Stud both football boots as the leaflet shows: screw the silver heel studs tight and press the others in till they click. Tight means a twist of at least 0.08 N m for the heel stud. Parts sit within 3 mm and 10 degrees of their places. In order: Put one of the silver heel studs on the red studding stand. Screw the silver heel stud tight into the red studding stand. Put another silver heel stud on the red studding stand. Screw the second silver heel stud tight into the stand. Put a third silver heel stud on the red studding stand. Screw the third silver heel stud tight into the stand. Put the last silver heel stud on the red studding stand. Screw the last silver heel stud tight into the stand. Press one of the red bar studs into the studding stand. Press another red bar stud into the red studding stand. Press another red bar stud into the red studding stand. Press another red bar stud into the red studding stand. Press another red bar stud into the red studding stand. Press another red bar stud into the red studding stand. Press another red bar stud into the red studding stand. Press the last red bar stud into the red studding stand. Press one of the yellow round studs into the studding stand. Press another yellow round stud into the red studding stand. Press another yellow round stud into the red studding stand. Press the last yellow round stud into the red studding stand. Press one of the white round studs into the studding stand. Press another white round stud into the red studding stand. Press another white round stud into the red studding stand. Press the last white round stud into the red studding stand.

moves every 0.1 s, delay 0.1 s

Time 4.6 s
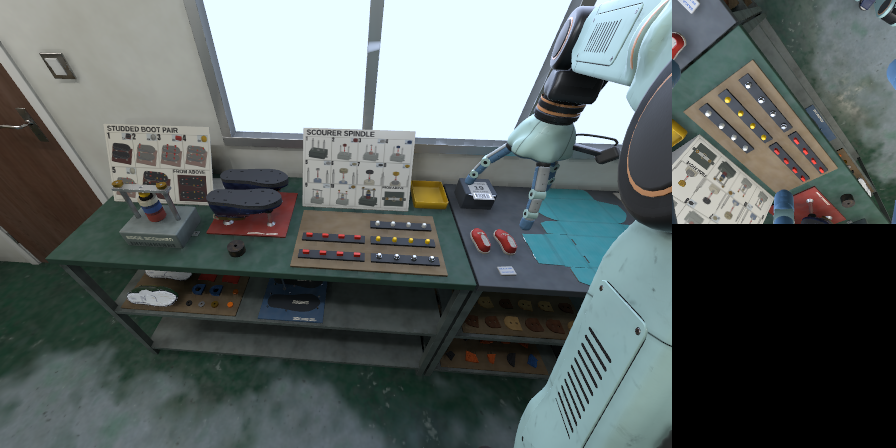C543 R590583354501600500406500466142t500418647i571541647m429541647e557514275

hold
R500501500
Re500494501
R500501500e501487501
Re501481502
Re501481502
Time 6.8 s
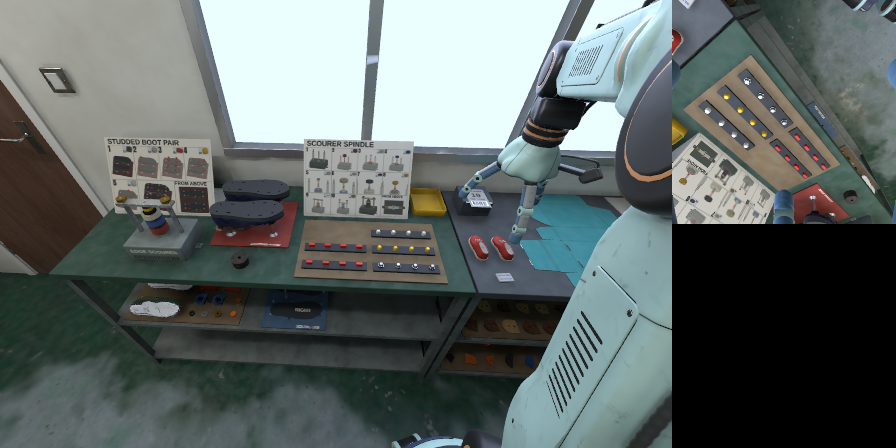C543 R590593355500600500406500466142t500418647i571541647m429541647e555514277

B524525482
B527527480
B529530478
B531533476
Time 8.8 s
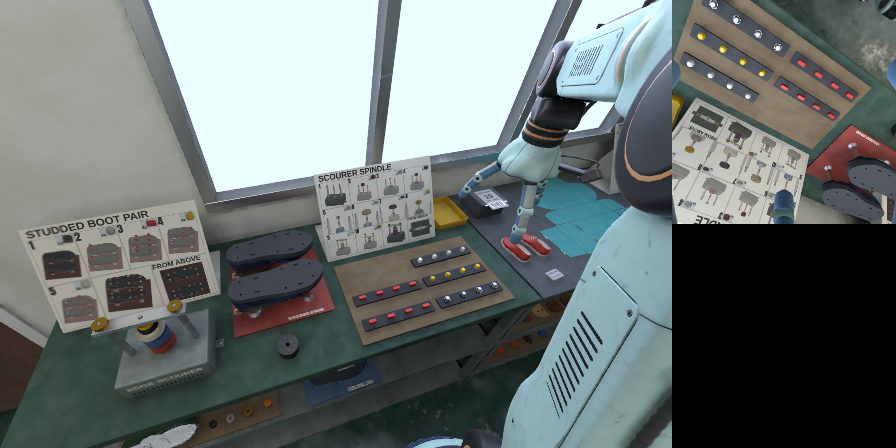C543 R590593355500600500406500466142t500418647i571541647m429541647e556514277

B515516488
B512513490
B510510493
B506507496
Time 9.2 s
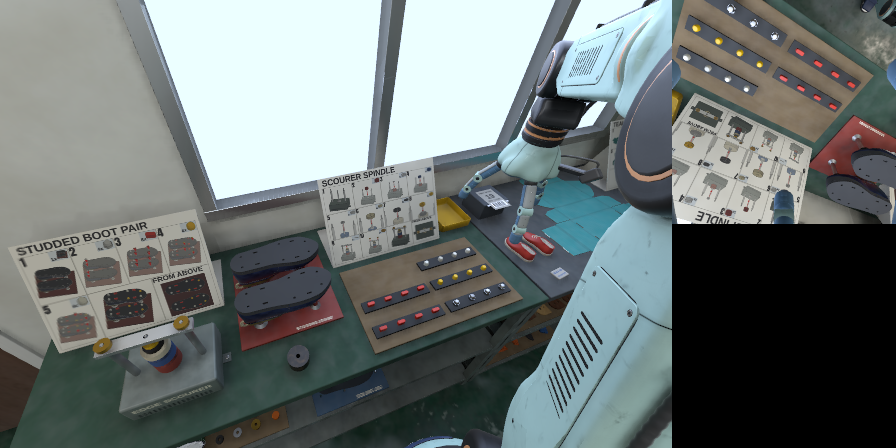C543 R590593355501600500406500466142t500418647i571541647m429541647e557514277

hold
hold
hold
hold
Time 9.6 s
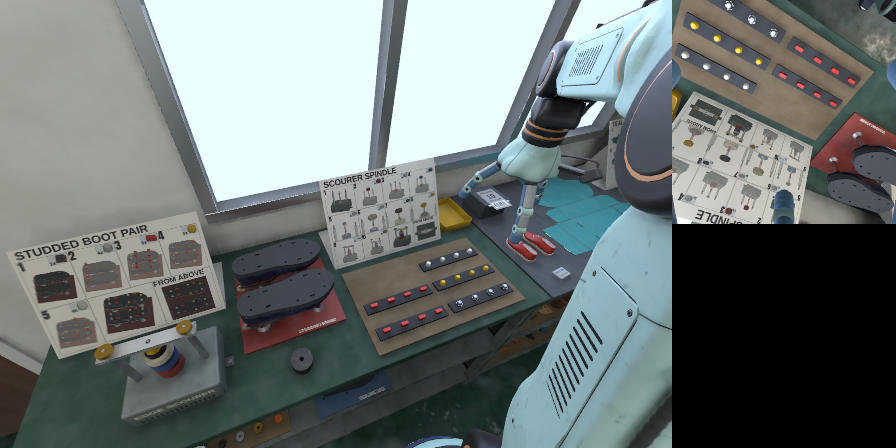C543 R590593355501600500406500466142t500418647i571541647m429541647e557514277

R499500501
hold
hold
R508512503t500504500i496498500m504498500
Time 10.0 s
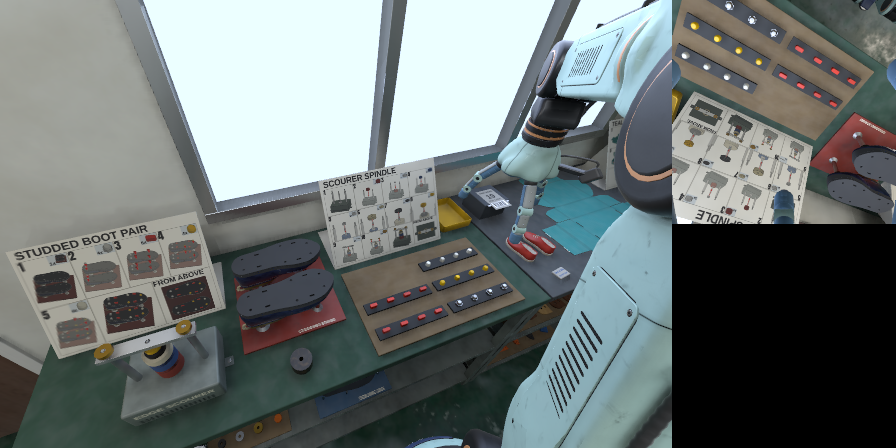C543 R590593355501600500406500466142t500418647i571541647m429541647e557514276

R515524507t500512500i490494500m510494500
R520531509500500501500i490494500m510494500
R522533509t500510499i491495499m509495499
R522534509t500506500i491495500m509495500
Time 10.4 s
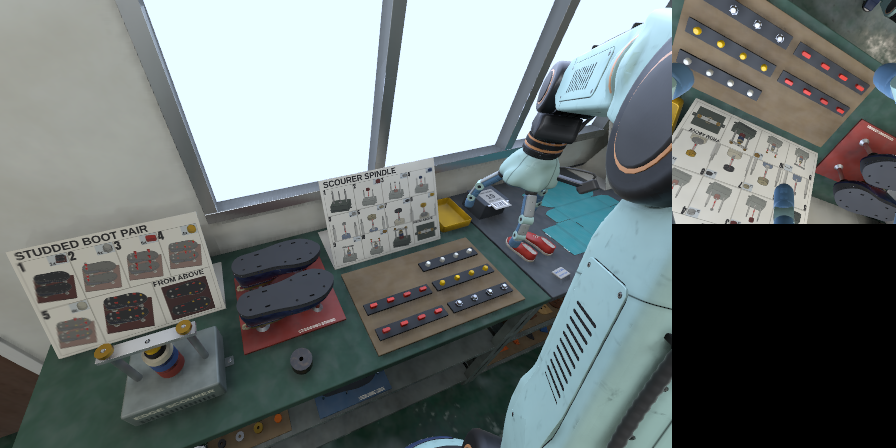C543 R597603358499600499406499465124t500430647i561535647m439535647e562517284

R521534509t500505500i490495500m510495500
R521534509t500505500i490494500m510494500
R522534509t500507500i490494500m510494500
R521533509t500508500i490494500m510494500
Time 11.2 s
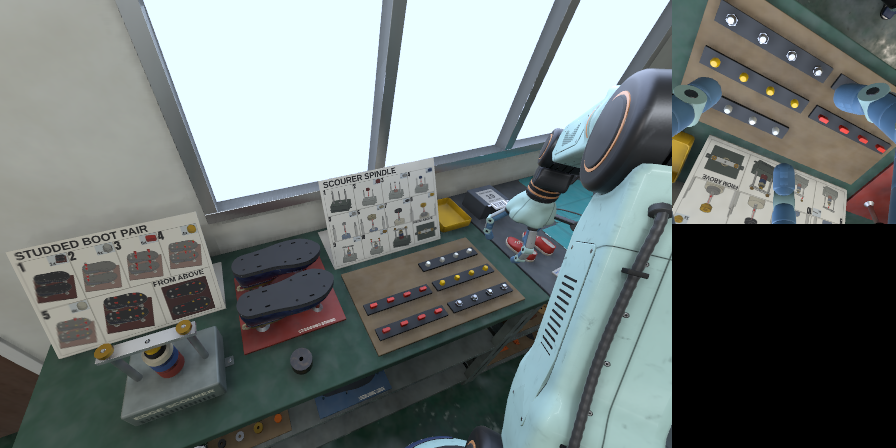C543 R615633366499600499406499466077t500447647i537522647m463522647e577531302

R521533509t500511500i489494500m511494500
R521533509t500512500i489494500m511494500
R521534509t500512500i489494500m511494500
R521534509t500512500i491494500m509494500
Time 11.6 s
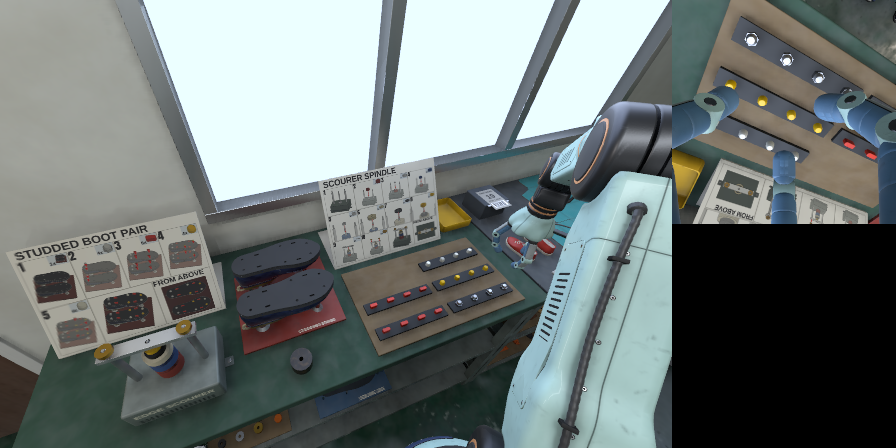C543 R625648370499600500406499466049t500461647i525514647m475514647e585541310

R521534509t500512500i495497500m505497500
R521534509t500513500i497498500m503498500
R520533509t500503499i495497498m505497498
R514533506t500510495i484491492m516491492
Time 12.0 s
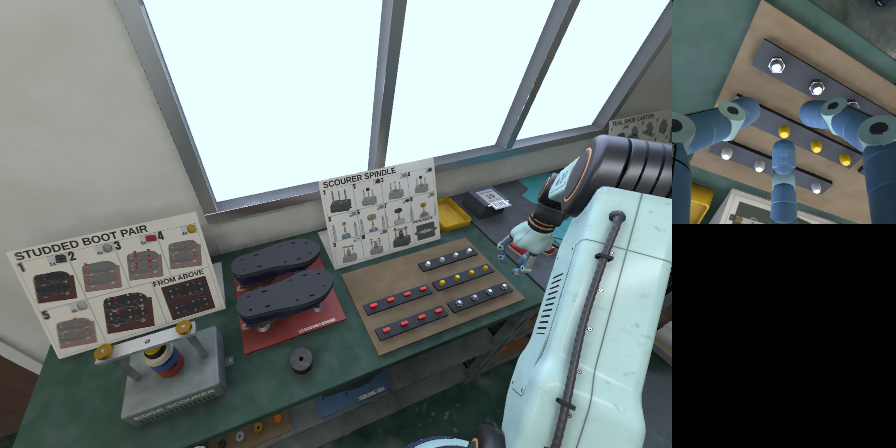C543 R634663374499600499406499466028t500476647i518510647m482510647e592554317

R507529503t500504499i495497498m505497498
R502517501t500513496i489494494m511494494
Rt500517493i484491489m516491489
Rt500498502i509505504m491505504
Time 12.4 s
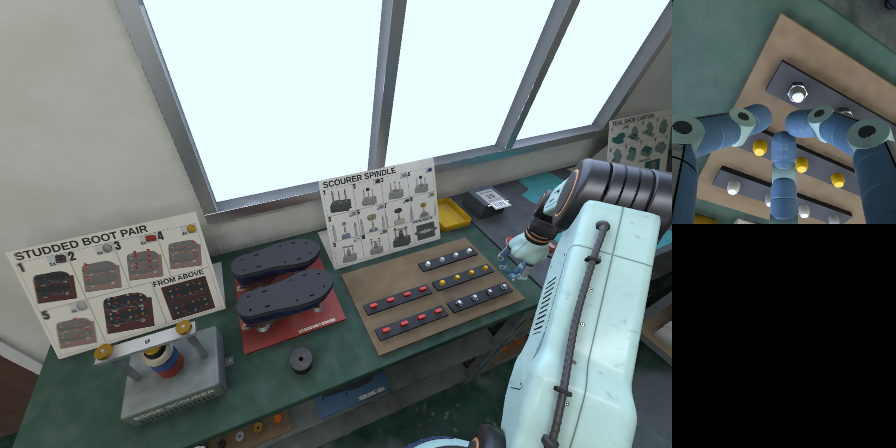C543 R637673375500600500406500466004t500486643i507504642m493504642e595559319

Rt500491505
R500501499
R498505496
R496510492
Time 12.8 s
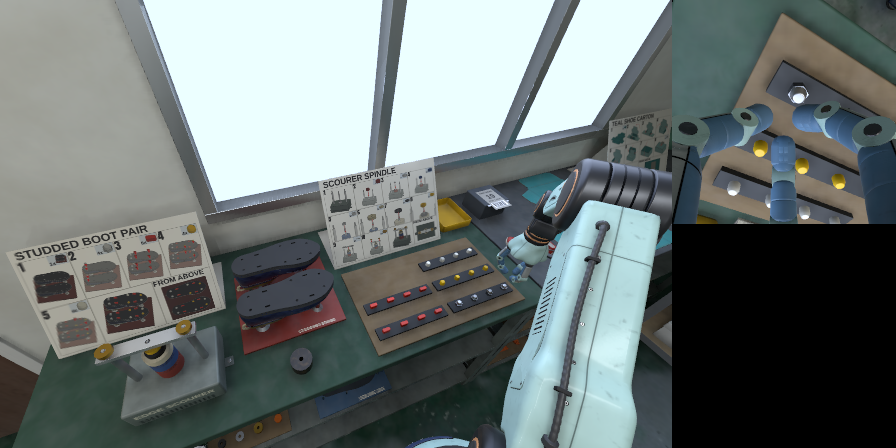C543 R637673375500600500406500466021t500481646i516509646m484509646e595559319

R497513492
R498513495
R499508498
R499502499
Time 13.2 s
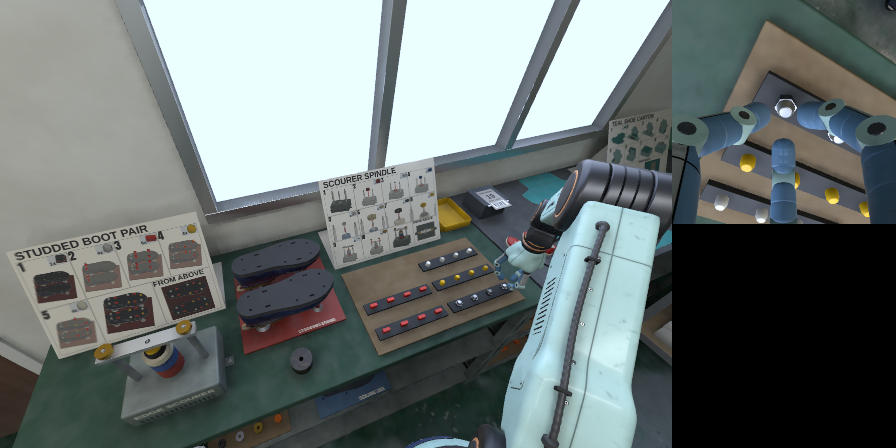C543 R636678372500600500406500466023t500480647i517509647m483509647e595560319

hold
R500500500
R500501500
R500508501
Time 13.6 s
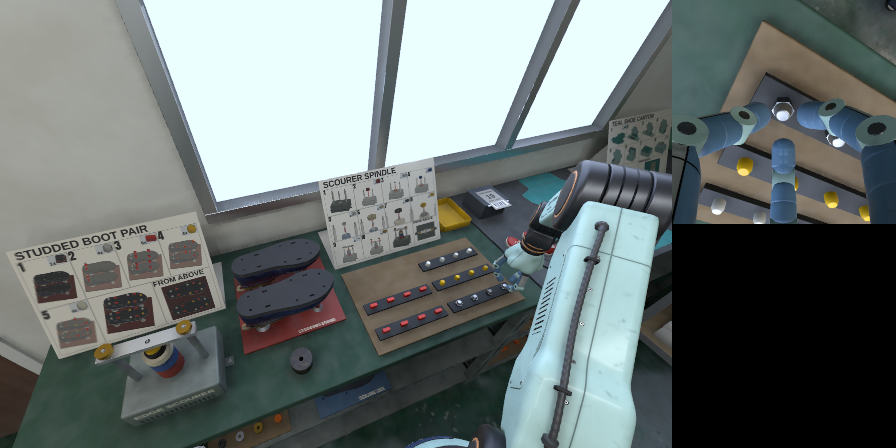C543 R635678372500600500406500466023t500480647i517509647m483509647e595560319

R500515501
R500515500
R500510500
R500504500
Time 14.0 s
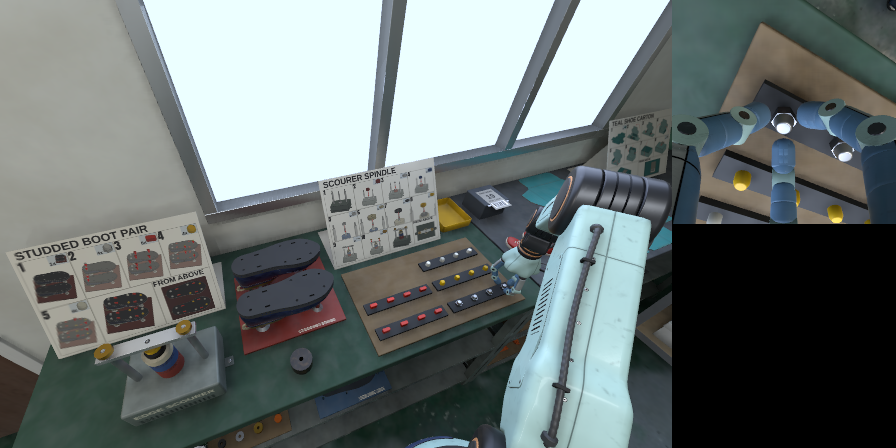C543 R635684372500600500406500466023t500480647i517509647m483509647e596564321

hold
hold
Rt500505500i496498500m504498500
hold
Rt500505500i495498500m505498500
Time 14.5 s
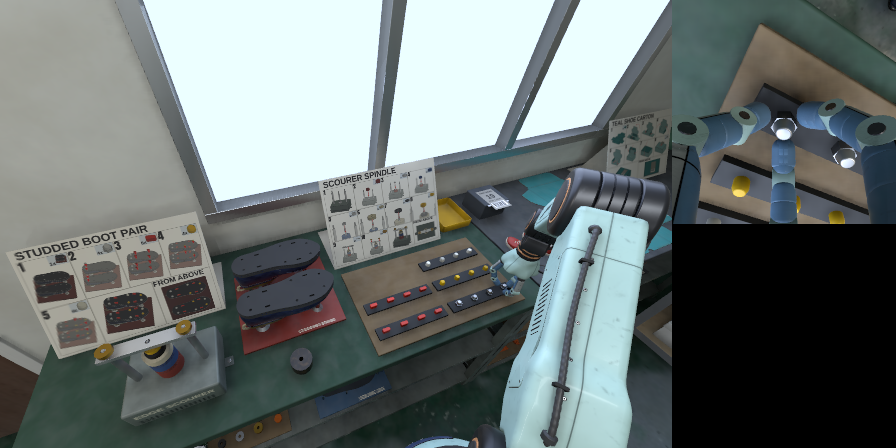C543 R635684372500600500406500466020t500483647i516509647m484509647e596564321

Rt500505500i495498500m505498500
Rt500503500i495497500m502499500
Rt500503498i496498497m504497497
R500501500t500506496i492495495m508495495
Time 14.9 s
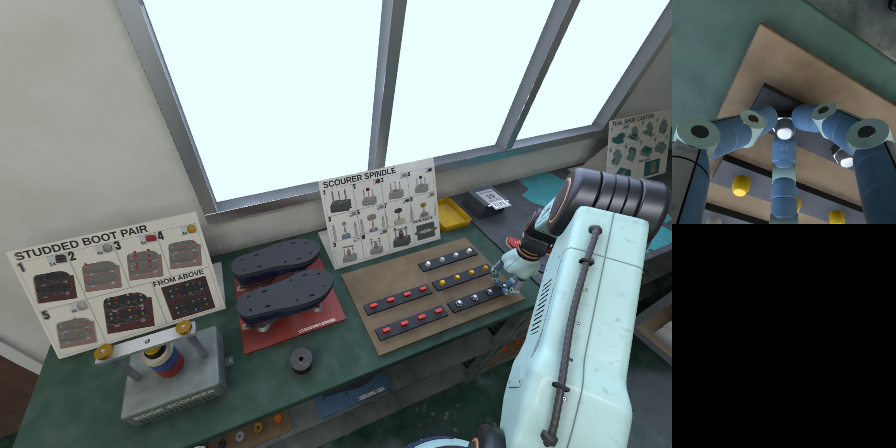C543 R635684372500600500406500466014t500486648i513507648m487508648e596564321

Rt500509495i489493493m512493493
R500498500m511494494
R500493500i490494494
R499485500500499500500
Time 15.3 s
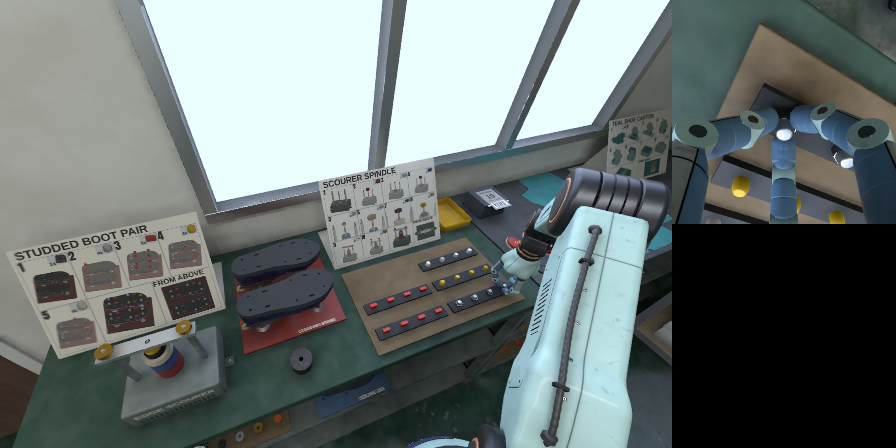C543 R635684372500600500406500466012t500487646i512507646m488507646e596563320

R497475499
R486472497500496500500
R470476495500491500500
R458481493500488500500
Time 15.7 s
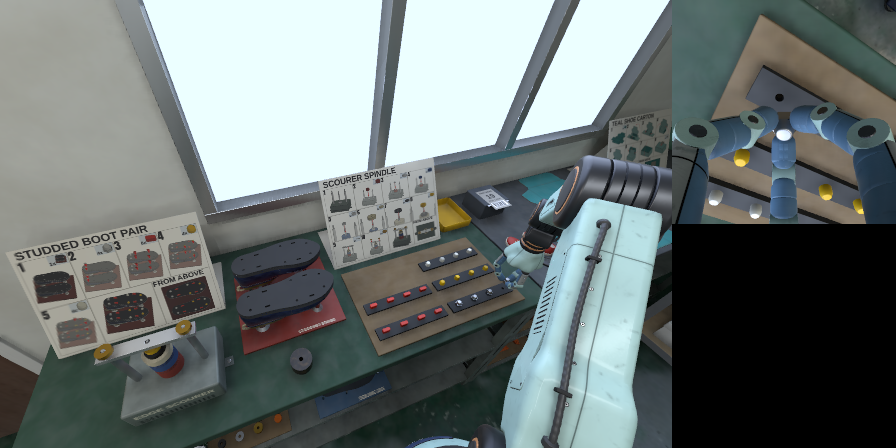C543 R631674371500600501408500461012t500487646i512507646m488507646e590553317

R454484492499487500500
R453485492499486500500
R453486492499486501500
R453486491500487501500
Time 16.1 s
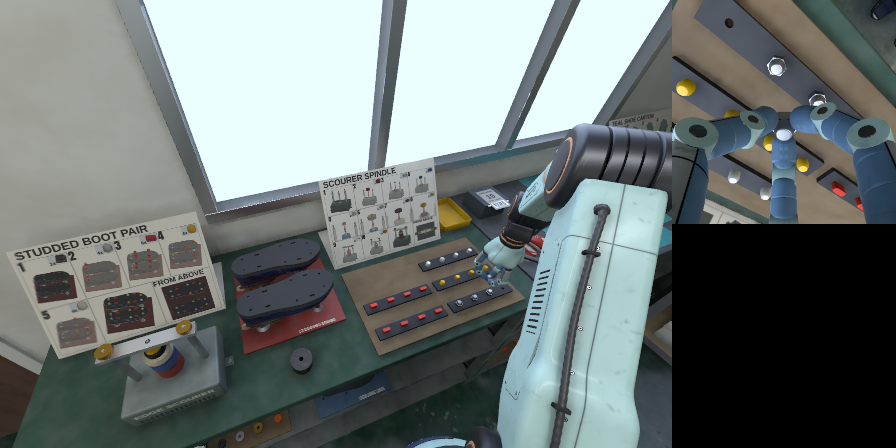C543 R611666368501600500417501444012t500487646i512507646m488507646e578542314

R453486491500487501500
R453486491499486501500
R453486492499486500500
R453486492500486500500
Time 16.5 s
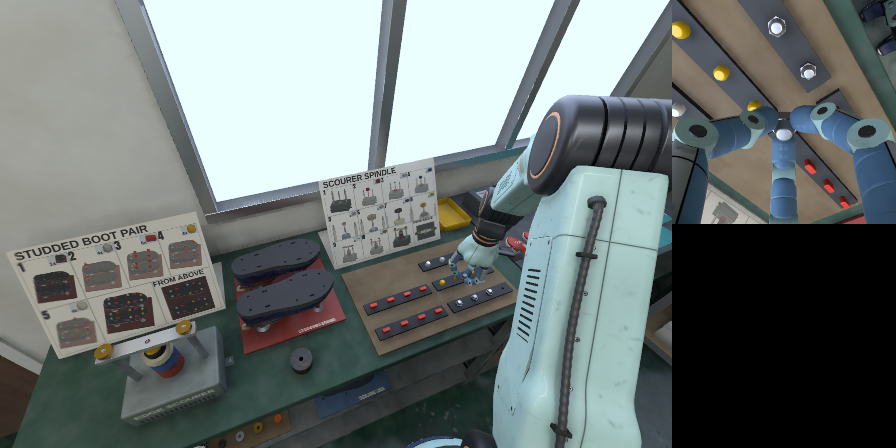C543 R590660364500600500431500428012t500487646i512507646m488507646e566533309

R453486492500487501500
R453486491499487501500
R453487491499486501500
R454487492500486501500
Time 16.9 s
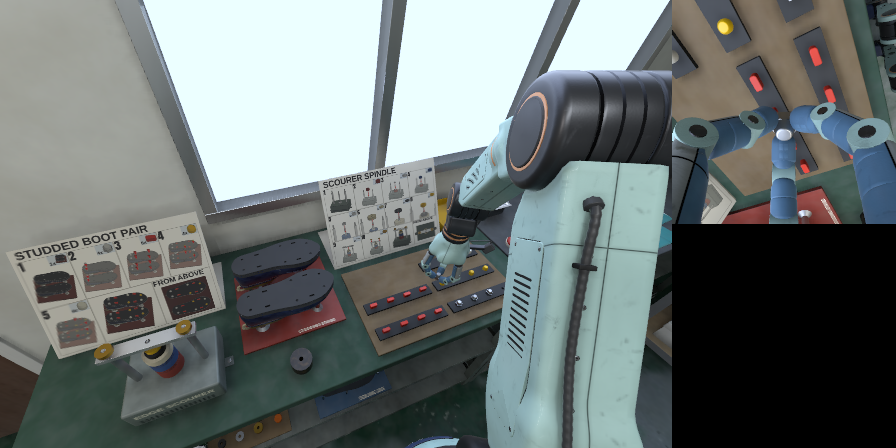C543 R569654360501600500447500415012t500487646i512507646m488507646e556527302

R455486492500487501500
R454486492500487501500
R452486491500487501500
R453487491499487500500
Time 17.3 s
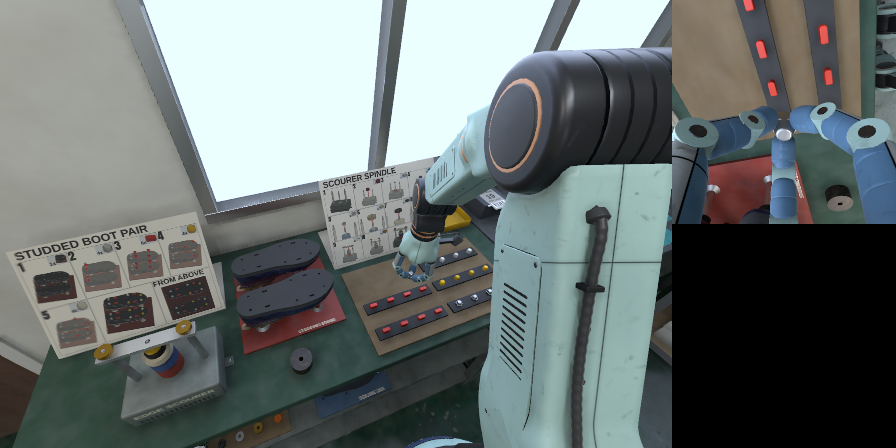C543 R549648357500600501466501406012t500487646i512507646m488507646e547522296

R454487492499486500500
R453489492500486501500
R453491491500487501500
R452493491500487501500
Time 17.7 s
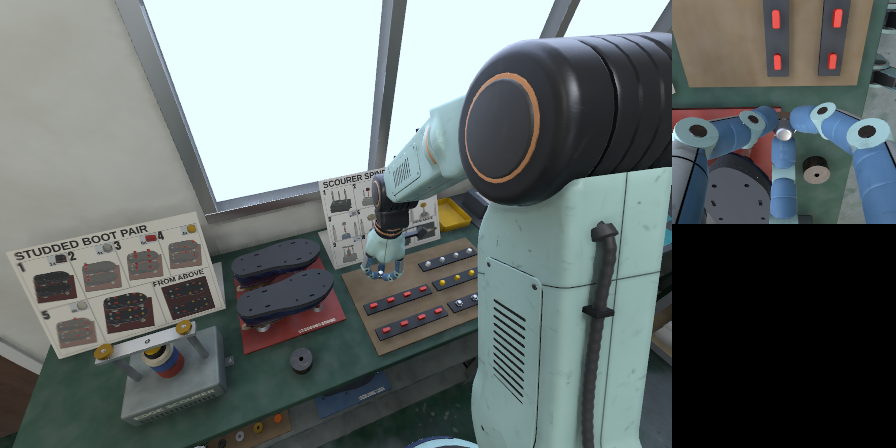C543 R528643353501600500486500401012t500487646i512507646m488507646e540520291

R452496492499486501500
R451498491499486501500
R452499492500487501500
R451500491500486501500
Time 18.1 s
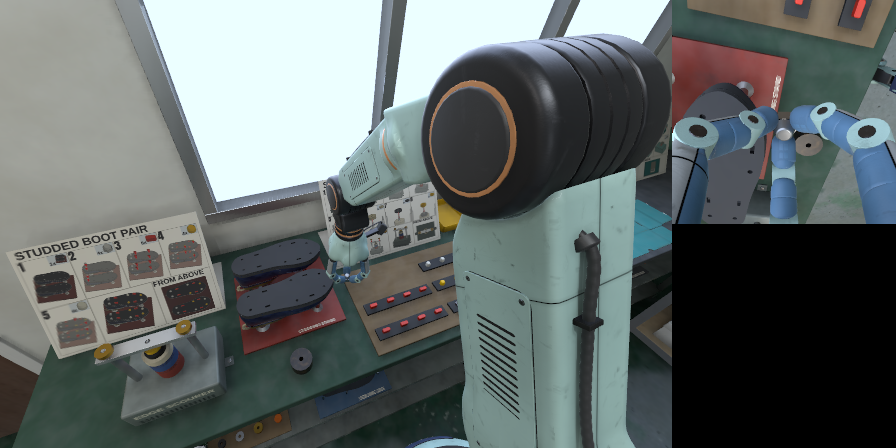C543 R504641349500600500510500400012t500487646i512507646m488507646e532521290

R452501491500487501500
R451500491500487501500
R451500491500486501500
R451500491499486501500
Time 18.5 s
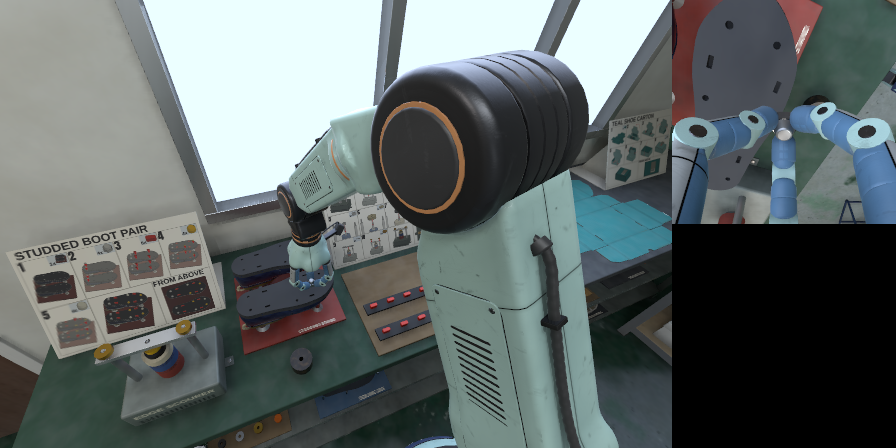C543 R485641346500600500528500404012t500487646i512507646m488507646e523525291

R452500491500487501500
R452500491500487500500
R451500491500486500500
R458505492500488501500
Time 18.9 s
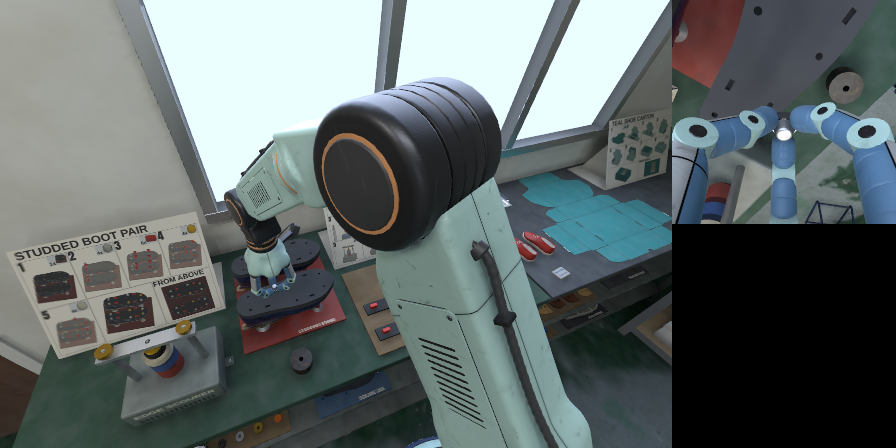C543 R464641342501600500547500412012t500487646i512507646m488507646e512530291

R471512494500492501500
R483513497500495501500
R493507499
hold
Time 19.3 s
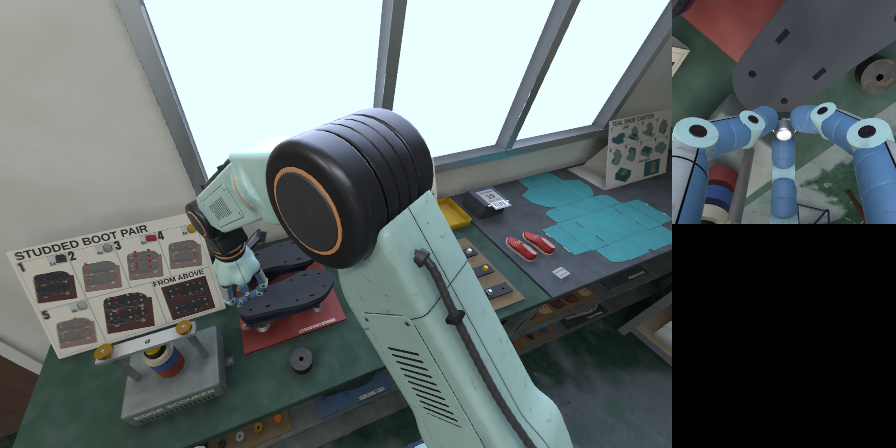C543 R452645340500600500557500418012t500487646i512507646m488507646e506534293

hold
hold
hold
R501509498
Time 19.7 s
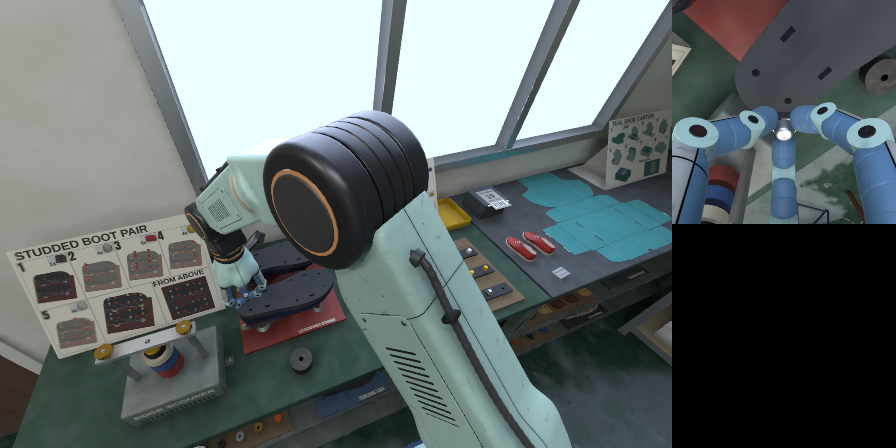C543 R452645340500600500557500418012t500487646i512507646m488507646e506534293

R501517496
R501518497
R501515498
R500510500
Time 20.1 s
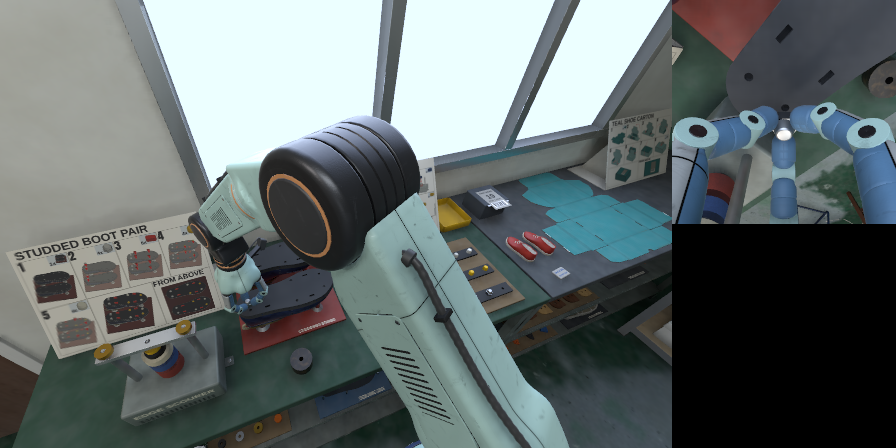C543 R453652339500600500557500418012t500487646i512507646m488507646e504536294

R500507500
R500505500
R500504500
hold
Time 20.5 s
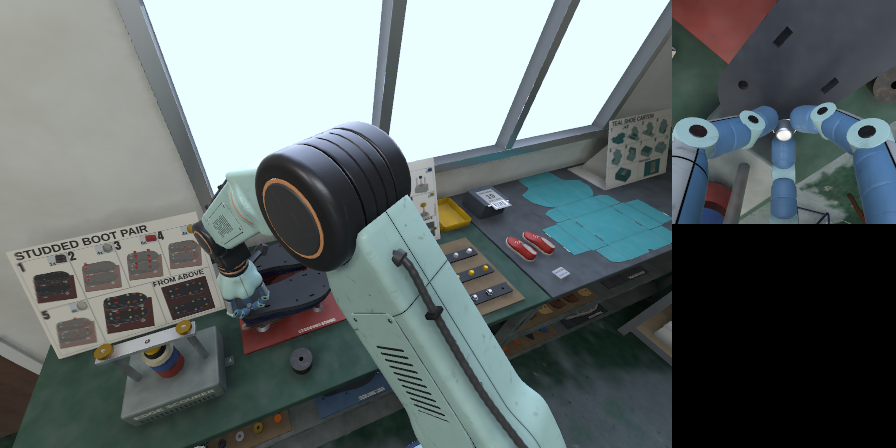C543 R452655339500600500557500418012t500487646i512507646m488507646e504538295

hold
R500501500500523500500
R500501500500546500500
R500501501500554500500
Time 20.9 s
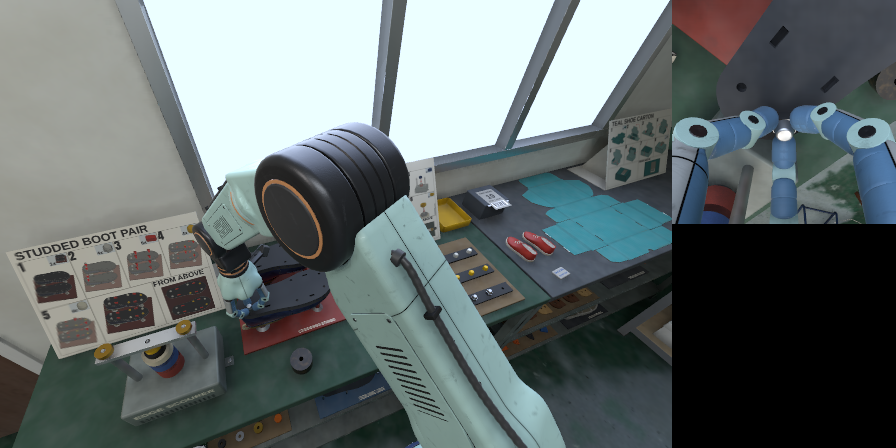C543 R452655339500600500535500406012t500487646i512507646m488507646e504537295

R500501501499554500500
R500500500499555500500
R500500500500555500500
R500501500500554500500i489495495m510492494
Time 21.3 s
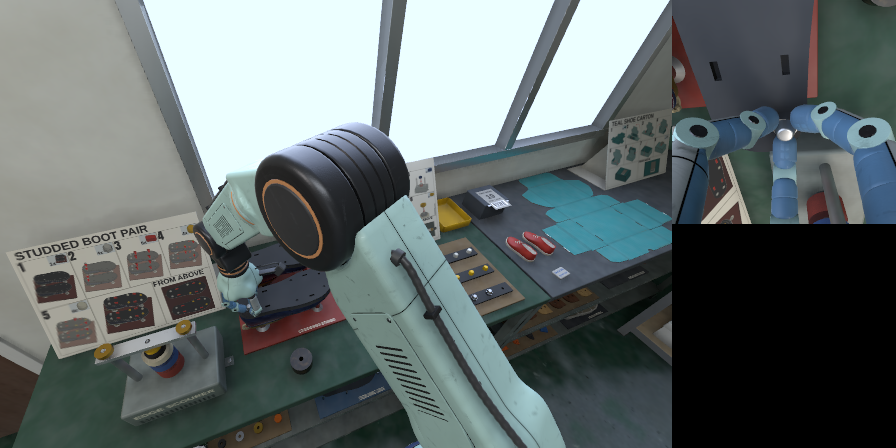C543 R452655339500600500455500411012t500487646i513507646m488508646e504537295

R500501500499554500500
R500500501499555500500
R500500501500555499500
R500501500500554499500
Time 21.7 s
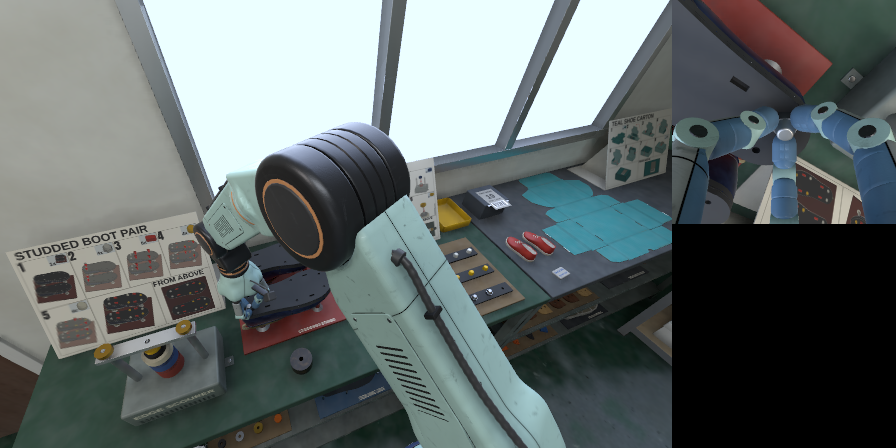C543 R452655339500600500404500472012t500487646i513507646m488507646e503538295

R500501501500554500500
R500500501500554500500
R500500501500555500500
R500501501500554500500
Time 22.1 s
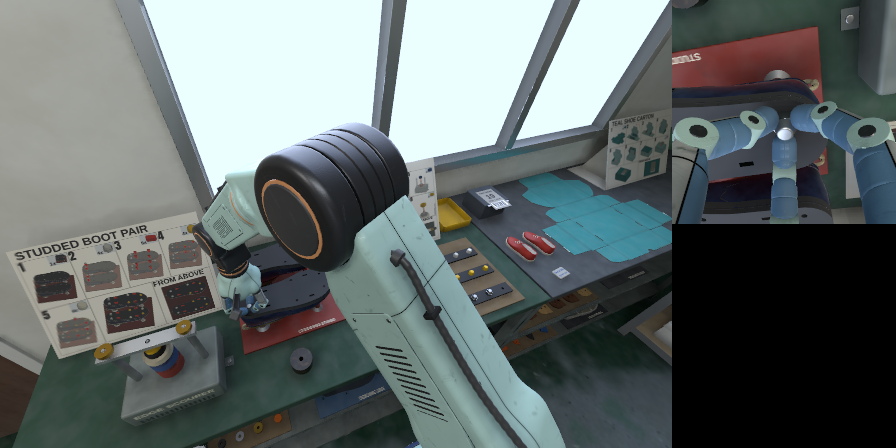C543 R453655339500600500415500552012t500487646i513507646m488507646e503538295

R500500501500553501500
R500500501500554501500
R500500501500556500500
R500500501499555500500i488496494m509493495
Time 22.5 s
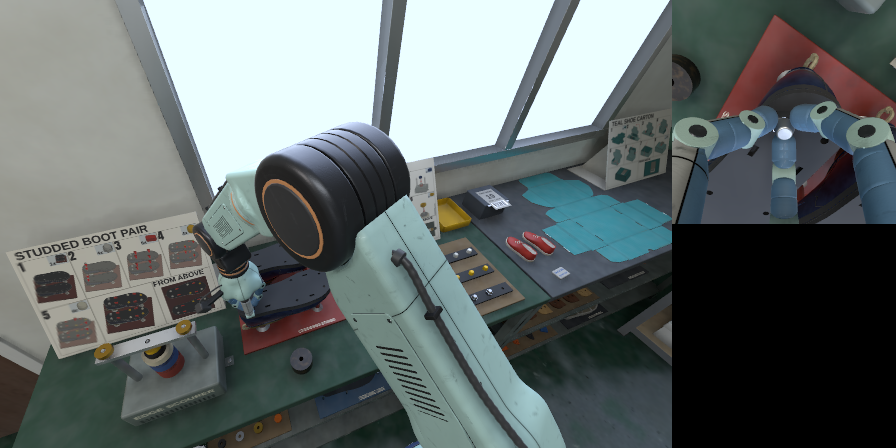C543 R452655339500600500480500598012t500486646i513506646m488507646e504537295

R500500501499554500500
R500500501500555500500
R500500501500555500500
R500500501500554500500
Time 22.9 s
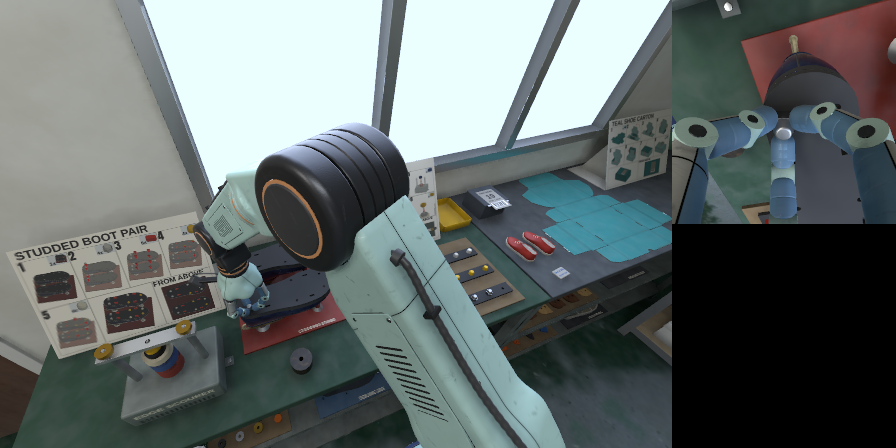C543 R452655339500600500559500581012t500486646i512506646m487506646e504538295

R500500501500555500500
R500500501500554500500i490496495m510494494
R500500500500555500500
R500500500500555499500
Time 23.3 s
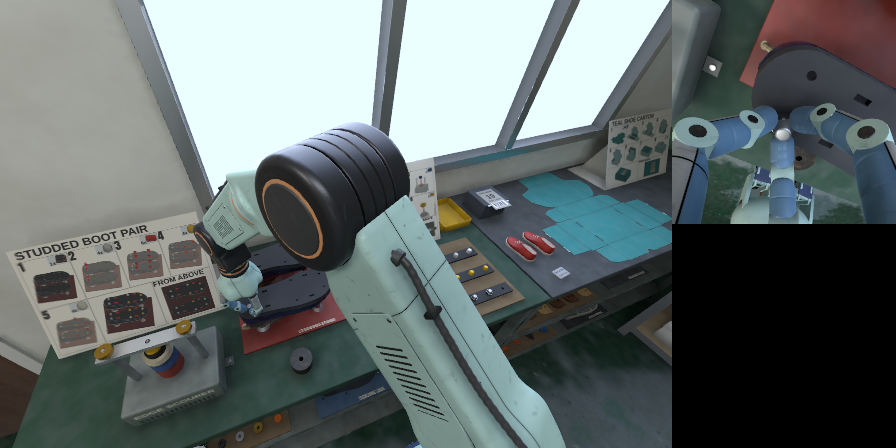C543 R452655339499600500599501512012t500486646i511507646m487506646e504537295

R500500500499551499500
R500500500500531500500
R500500501500511500500
hold
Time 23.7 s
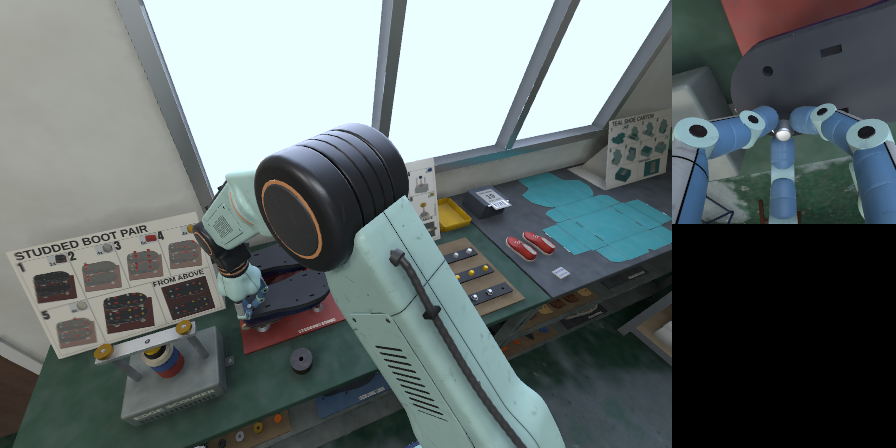C543 R452655339500600500589500454012t500487646i511507646m487506646e503538295

hold
R500500500t500504498i496497498m506497497
Rt500499500i500499500m501500500
Rt500498500i502501500m498501500
Rt500496500i503502500m496502500
Rt500493500i506503500m494503500
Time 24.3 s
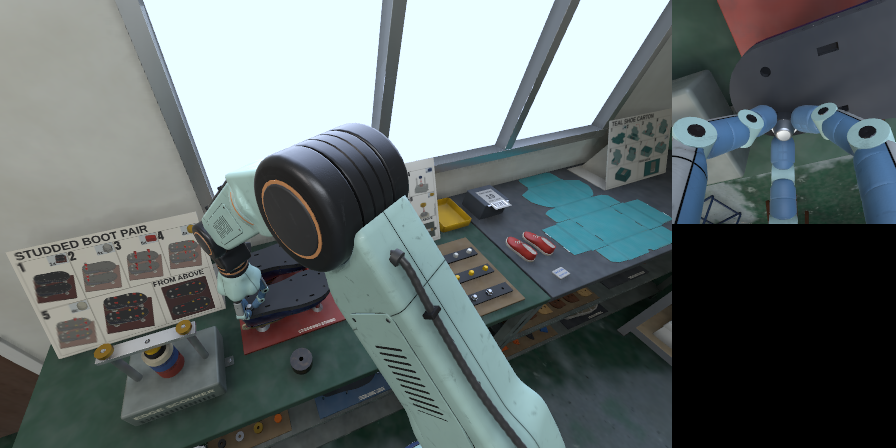C543 R452655339500600500589500454016t500485647i513508646m485507647e503538295

Rm495503500
Rm498502500
Rt500499500
R500499500500487500500
